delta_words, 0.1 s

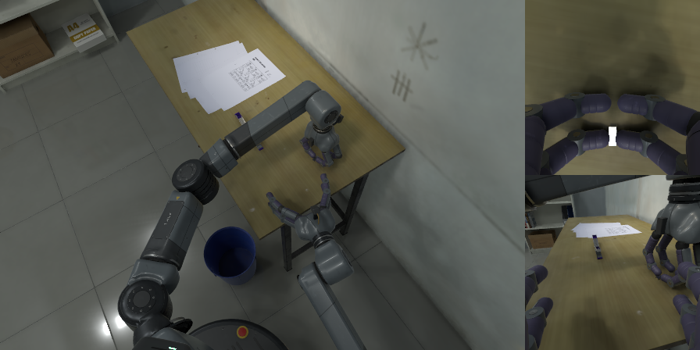R 33 994 494, -31 23 92, 95 0 32, 151, tips 22 -87 176, 22 88 176, -22 88 176, -22 -88 176. L 120 1086 680, 2 100 3, 65 1 -76, 6, tips 22 14 156, 22 -11 156, -22 -12 156, -22 13 156. Camera 1083, -7 87 49, 100 8 0

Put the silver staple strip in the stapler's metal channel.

R right 0i500500500m500501499r500500500 L down 2 close 6t500496500i500505500m500502500r500498500
